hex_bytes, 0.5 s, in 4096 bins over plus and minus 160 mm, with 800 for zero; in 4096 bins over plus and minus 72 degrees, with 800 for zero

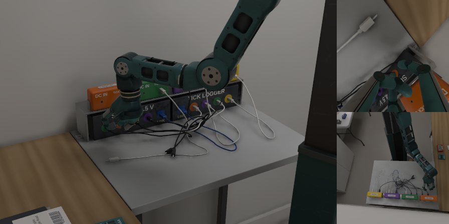R -159 670 1307, -35 82 45, -50 -57 65, 32, tips 0 29 106, 19 11 152, -19 11 152. Base. Camera 1563, 0 43 90, 100 0 0

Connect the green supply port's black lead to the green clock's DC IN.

7245F16368039EB550C7C80080C801800800800800800800800800800
